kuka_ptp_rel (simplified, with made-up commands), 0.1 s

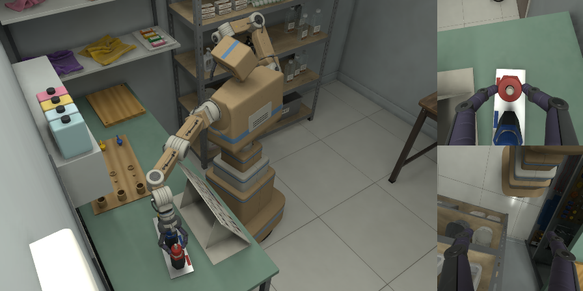R joints 144 18 -97 108 -83 47 90, 314 -145 238, 0 0 -100, 0 100 0, 126, tips 0 -74 146, 0 74 147. L joints 62 120 -140 23 -48 53 -93, -315 788 125, -38 15 -91, 37 93 0, 40, tips 0 28 146, 0 -28 147. Torso joints 349. Base. Camera -975 1238 1400, 50 -53 -68, -73 -68 -1

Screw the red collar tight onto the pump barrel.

R: PTP_REL {A1 -0.01, A2 -0.05, A3 -0.02, A4 -0.05, A5 0.00, A6 0.00, A7 -0.02}
L: PTP_REL {A1 -0.01, A2 -0.02, A3 -0.02, A4 0.02, A5 0.05, A6 0.01, A7 0.07}
L: GRIP(23.2)
L: SET_thumb({thumb_x 0.0, thumb_y -7.0, thumb_z -2.4})
L: SET_index({index_x 0.0, index_y 7.9, index_z -2.8})
